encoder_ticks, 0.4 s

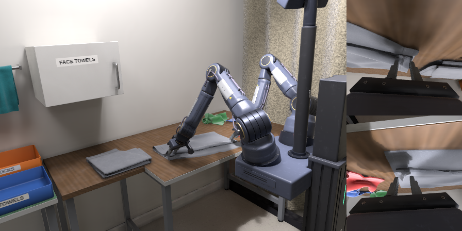R joints 6 53 9 129 -153 51 144, 470 -160 46, 67 -2 -74, 4 100 0, 30. L joints -27 67 -53 110 -36 -37 48, 570 246 45, 67 -3 -74, 4 100 0, 31. Torso joints 538. Base. Camera -561 1053 665, 77 -57 -28, -60 -80 -6
2119,2651,2154,3520,309,2631,3687,30,1743,2813,1448,3298,1633,1623,2597,31,538,0,0,2048

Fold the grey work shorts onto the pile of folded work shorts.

2090,2545,2166,3584,399,2572,3650,30,1706,2711,1435,3372,1554,1674,2608,31,538,0,0,2048
